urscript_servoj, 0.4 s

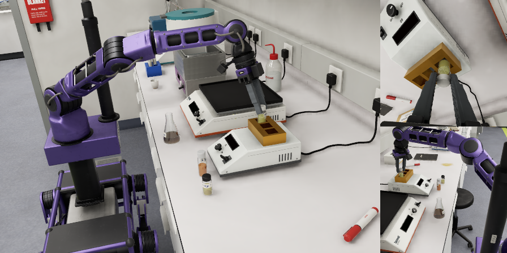R joints -42 57 58 47 -58 77 37, 379 625 154, 25 23 -94, -70 71 -1, 25. Torso joints 77. Camera 1366 238 615, -89 15 -44, 20 98 -9
servoj([-0.7270, 0.9892, 1.0134, 0.8223, -1.0069, 1.3419, 0.6392])
rq_move(174)
set_torso([0.077])

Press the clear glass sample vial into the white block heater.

servoj([-0.7068, 1.0060, 1.0489, 0.8522, -1.0450, 1.3325, 0.6611])
rq_move(255)
